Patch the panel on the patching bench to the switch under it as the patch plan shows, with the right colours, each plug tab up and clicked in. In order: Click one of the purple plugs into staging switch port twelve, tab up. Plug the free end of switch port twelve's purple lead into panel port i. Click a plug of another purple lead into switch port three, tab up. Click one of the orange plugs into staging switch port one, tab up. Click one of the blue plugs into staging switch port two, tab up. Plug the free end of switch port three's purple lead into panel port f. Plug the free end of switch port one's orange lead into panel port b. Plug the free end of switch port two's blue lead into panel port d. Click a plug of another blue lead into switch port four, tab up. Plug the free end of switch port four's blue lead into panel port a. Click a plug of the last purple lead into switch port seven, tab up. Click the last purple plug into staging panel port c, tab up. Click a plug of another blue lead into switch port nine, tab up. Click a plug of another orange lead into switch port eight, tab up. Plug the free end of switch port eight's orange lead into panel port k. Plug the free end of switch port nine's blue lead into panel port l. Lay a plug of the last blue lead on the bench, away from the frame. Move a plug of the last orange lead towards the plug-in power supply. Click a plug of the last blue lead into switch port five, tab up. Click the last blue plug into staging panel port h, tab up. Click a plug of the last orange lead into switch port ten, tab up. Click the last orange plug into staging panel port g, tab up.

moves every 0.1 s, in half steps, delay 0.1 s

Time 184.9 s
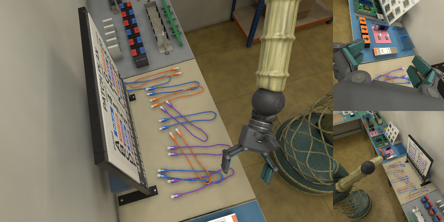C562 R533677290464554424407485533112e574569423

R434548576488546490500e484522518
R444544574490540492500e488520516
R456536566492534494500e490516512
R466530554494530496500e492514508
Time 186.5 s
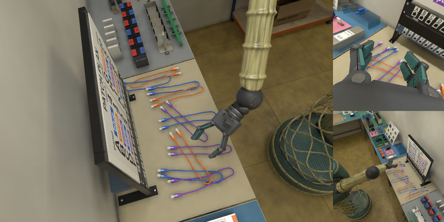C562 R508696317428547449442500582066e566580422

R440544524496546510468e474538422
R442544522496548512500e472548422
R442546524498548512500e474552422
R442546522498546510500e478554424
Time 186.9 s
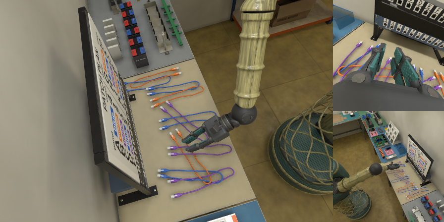C562 R495706322412540474472500596025e560589407

R442542520498540510500
R456532514500530508500
R472520510500518504500
R486508506500508502500
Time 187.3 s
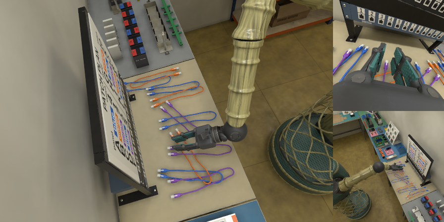C562 R484714326406535497497500600025e557599397

R494502502500504502500
hold
hold
hold
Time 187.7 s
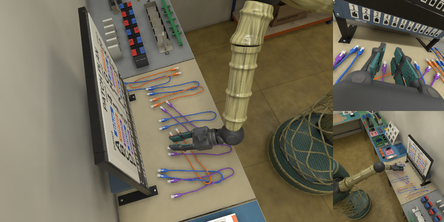C562 R483715327406534500500500600025e556600396

R500498502
hold
R500500502
hold
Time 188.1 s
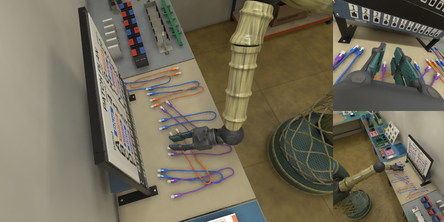C562 R483715327406534500500500600025e556599397

R500506502500500498500
R500516502500498494500
R498528504500496492500
R498536506502496490500
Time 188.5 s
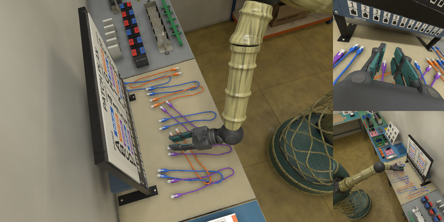C562 R483717328407537499499500600025e556601398

R500538506502496492500e494514502
R500532504500496494500e494514498
R500522502
R500512500
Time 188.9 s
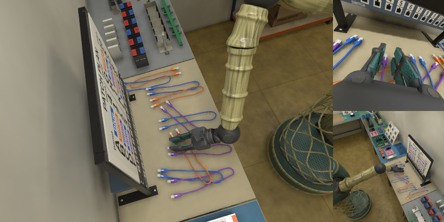C562 R482725329409541497496500600025e554604398

R502506500
hold
hold
hold
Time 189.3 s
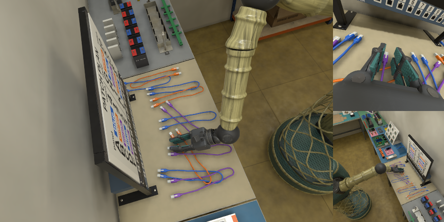C562 R482726329409542497496500600025e554605398

hold
R500500498500500500475
hold
hold
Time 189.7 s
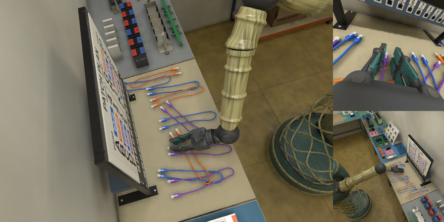C562 R482726329409542497496500600013e554605398

hold
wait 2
R500490500
R500478500
R496458500500500502500
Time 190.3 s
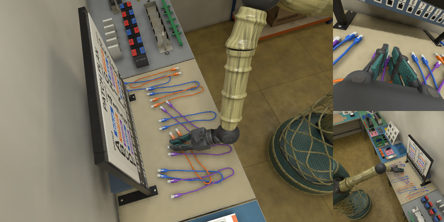C562 R482725329409542497496500600013e555603399

R490438498
R476416494500498502500e522444520
R466400492500494502500e526438524
R466394500500494502500e528436536
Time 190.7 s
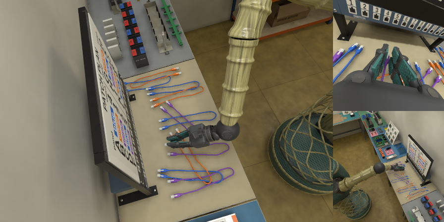C562 R479710328409540495495500600013e559593403

R474396514500494502500e530438548
R496406542500494502500e534438570
R514414570498492504500e538438594
R516420586498490504500e540446614
